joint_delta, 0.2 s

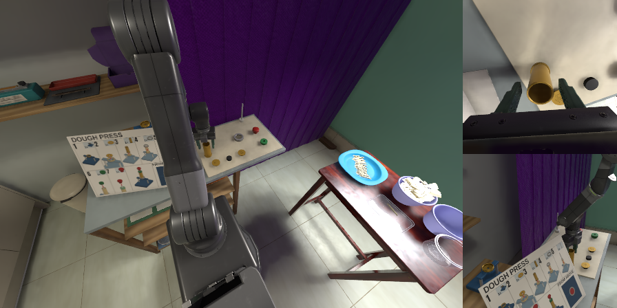R joints 12 39 103 0 38 8, 453 -152 86, 0 0 -100, -35 -94 0, 62. Torso joints 500. Base. Camera -101 -34 715, 56 -27 -79, -44 -90 0

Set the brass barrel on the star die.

R500500500500499502460 B500500500
